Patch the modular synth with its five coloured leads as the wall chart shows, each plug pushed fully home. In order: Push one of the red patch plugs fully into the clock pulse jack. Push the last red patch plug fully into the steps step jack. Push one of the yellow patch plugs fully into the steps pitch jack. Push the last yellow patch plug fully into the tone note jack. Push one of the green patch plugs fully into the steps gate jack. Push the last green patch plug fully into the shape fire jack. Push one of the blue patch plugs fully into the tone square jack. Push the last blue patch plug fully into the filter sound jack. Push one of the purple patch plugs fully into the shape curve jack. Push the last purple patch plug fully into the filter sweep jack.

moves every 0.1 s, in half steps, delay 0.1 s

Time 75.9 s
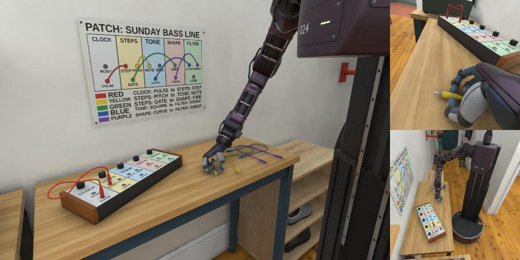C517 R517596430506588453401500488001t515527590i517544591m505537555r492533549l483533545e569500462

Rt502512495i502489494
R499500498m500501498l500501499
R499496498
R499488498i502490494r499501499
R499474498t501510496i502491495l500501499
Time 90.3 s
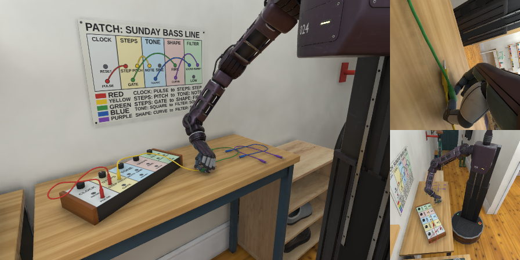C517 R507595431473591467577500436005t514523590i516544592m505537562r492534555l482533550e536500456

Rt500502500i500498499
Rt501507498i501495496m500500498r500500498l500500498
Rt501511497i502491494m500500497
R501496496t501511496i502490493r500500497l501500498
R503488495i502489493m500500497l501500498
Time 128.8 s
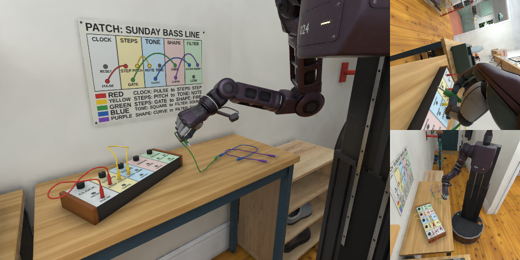C517 R487555404446581522446487417000t515529590i517545592m506538553r491536547l482535543e585531420

R429518450527484527500t502511494e452522471
R426516453527484527500
R423516458525484528500
R421518465523484529500
R417518474519482528500
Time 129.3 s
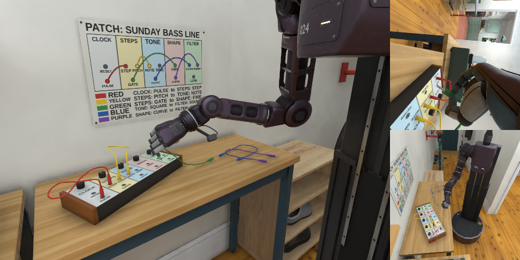C517 R467559393426559531460497409000t515529590i517545592m506538553r491536547l482535543e570535415

R414518492514484525500
R413520509508488521500
R430528517504492513500
R451534517502496508500
R476532511501498504500
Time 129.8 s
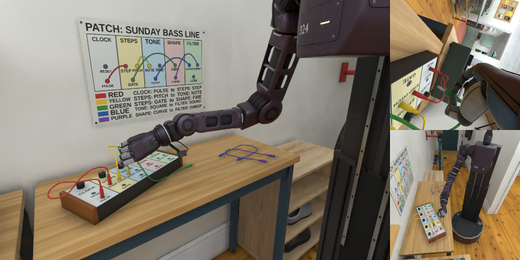C517 R447565392413542527470500404000t515529590i517545592m506538553r491536547l482535543e552532423

R492522507
R501512502t503510495i501490493
Rt502506498i500493496
R500500500t502505498i500495497
hold
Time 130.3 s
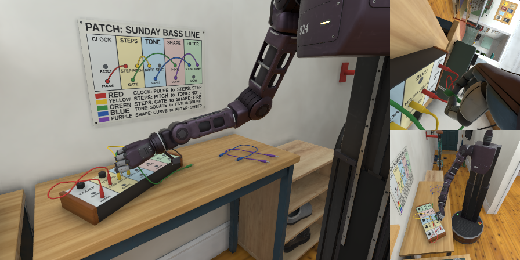C517 R445569393413541527471500404000t516529591i516545592m506538553r491536547l482535543e549530425

hold
hold
hold
R503500497
hold
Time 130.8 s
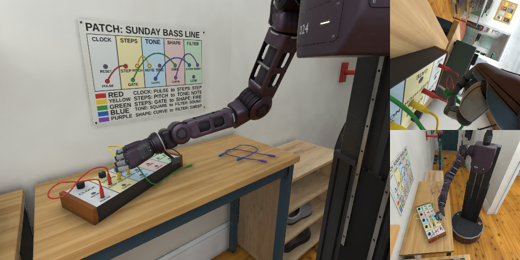C517 R445569393413541527471500404000t517529591i516545592m506538553r491536547l482535543e549530425

hold
hold
R502504499502500501500
R500510500507500502500
R500516500509500502500
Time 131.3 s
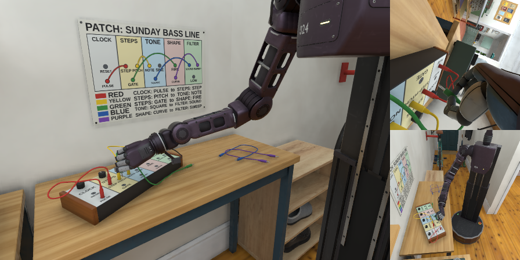C517 R445569393413540527471501404000t517529591i516545592m506538553r491536547l482535543e549531424

R500518500509500503500
R500518500509500502500
R499512498506500500500
hold
hold
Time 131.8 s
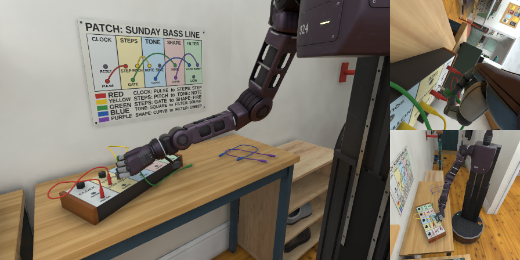C517 R445573394412537530471507405000t517529591i516545592m506538553r491536547l482535543e549531422

hold
R502502499
R502506501t499506497
R501508502
R500510500
R499510498
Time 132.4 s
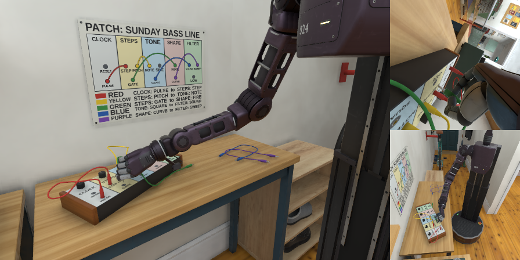C517 R445575394412537530471507405000t516529591i516546592m506538553r491536547l482535543e548531423

R501510498
R501510498
R501508498
R505506494t501506497i501494496
R510504493t502507497i502493496
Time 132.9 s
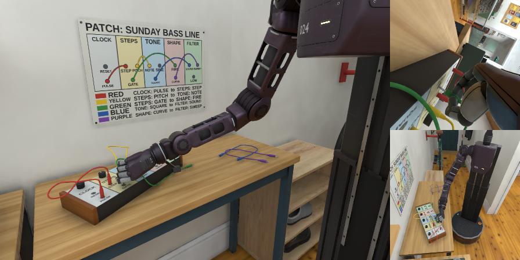C517 R445577394412537530471507405000t514529591i516546592m506538553r491536547l482535543e547531422

Rt502508496i502492495
R506504498t503509495i502491494
Rt503510495i501489493
Rt503511494i501488492
Ri503489493
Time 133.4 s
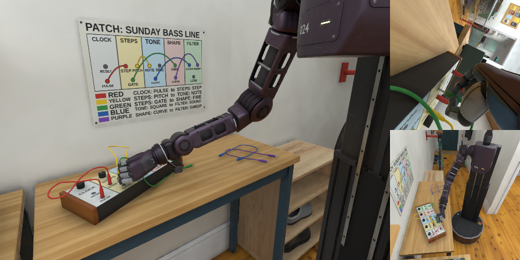C517 R446577394412537530471507405000t515529590i516546592m506538553r491536547l482535543e549531422

hold
R501502498
R501498498
R501496496
R500496494t502510496i502491494
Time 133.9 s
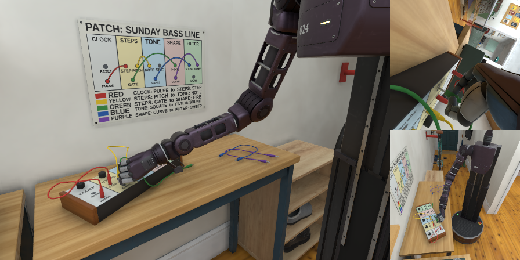C517 R446576393412537530471507405000t516529590i516545592m506538553r491536547l482535543e549531422

R500498494t501506497i501494496
R501498496t501505498i501495497
hold
hold
hold
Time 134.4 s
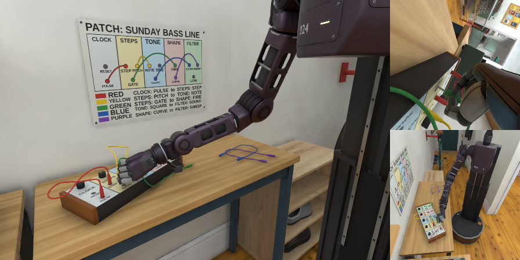C517 R446576393412537530471507405000t516529591i516546592m506538553r491536547l482535543e549532421

R500498500
R498498501
hold
R498500501
R500502500
R500504500
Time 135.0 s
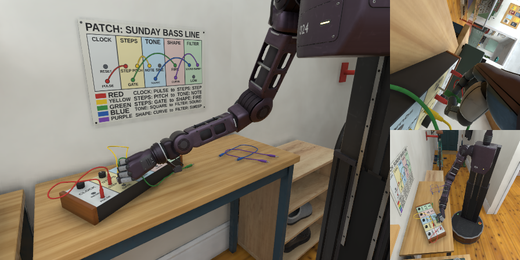C517 R446576393412537530471507405000t516529591i516546592m506538553r491536547l482535543e548531422

R500504500
R499504498
R499504498
R501504498
hold
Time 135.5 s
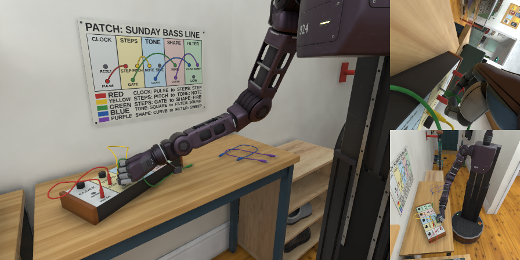C517 R445577393412537530471507405000t516529591i516546592m506538553r491536547l482535543e548531422

hold
R504500499t501509496i502491495m500500501
Rt502514493i503487491
R504500499t502518489i504483487
R501502498t502517490i504484488m500500499
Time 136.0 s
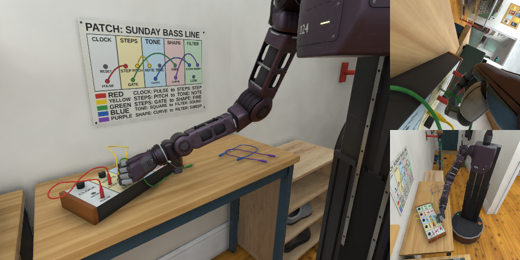C517 R446577393412537530471507405000t515529591i516546592m506538554r491536547l482535543e548531422

R502506499t502514492i503486490
R502510499t503517490i504484488
R502512501t503519488i504482486
R502514501t503521486i505480483
R502516501t504523484i506478481
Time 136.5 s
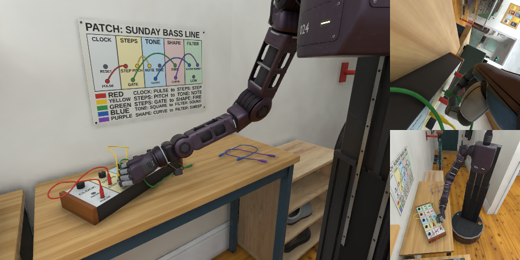C517 R446579393412537530471507405000t515530591i515546592m506538553r491536547l482535543e548531422

R502518501t505525482i507477478
R502520501
R502520501
R504516501
hold
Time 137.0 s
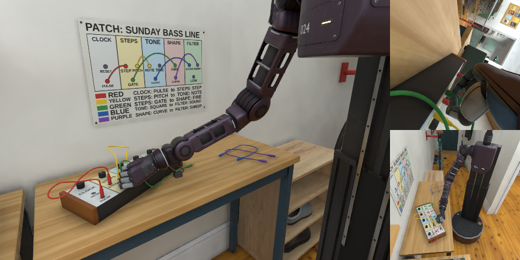C517 R446580393412536529471506405000t514530590i515546592m506538553r491536547l482535543e546531422

R502512499
R501508498
hold
hold
Rt504519487i505481484
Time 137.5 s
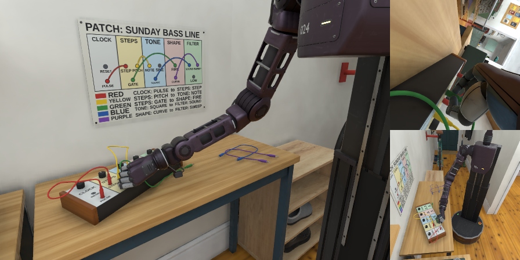C517 R446580393412537530471506405000t514530590i515546592m506538553r491536547l482535543e546531422

Rt502507497i502492496
Rt500499500i500501500
R502508499t500497500i499503500
Rt500495500i498505499
Rt500491500i498510499m500499504r500500501l501498502
R499498498501500502500t500494500m500498506r500498505l500499502
